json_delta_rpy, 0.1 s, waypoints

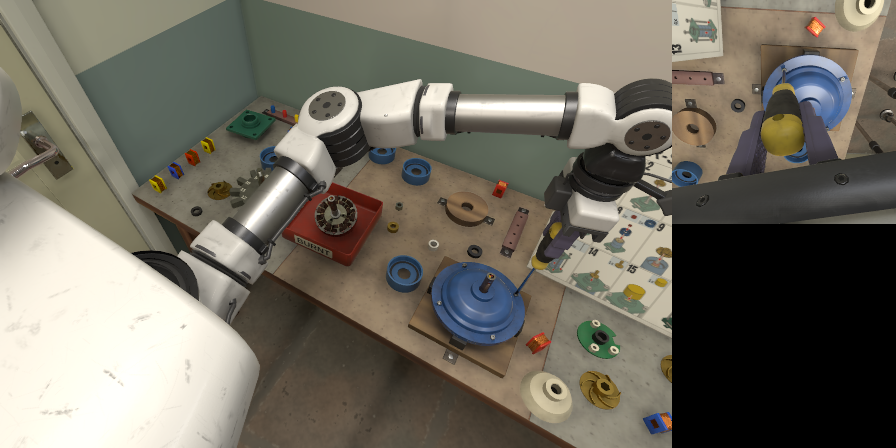R 675 -366 1026, -1 0 -100, -96 -27 0, 30. Base. Camera 199 -266 1499, 54 34 -77, 53 -85 -1

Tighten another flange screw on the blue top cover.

{"arm": {"position": {"x": 2.2, "y": 0.2, "z": -4.0}, "rotation": {"roll": 0.3, "pitch": 0.4, "yaw": -30.5}, "grip": 0.18}, "base": {"forward": 0.0, "left": 0.2, "turn_left": 0.0}}
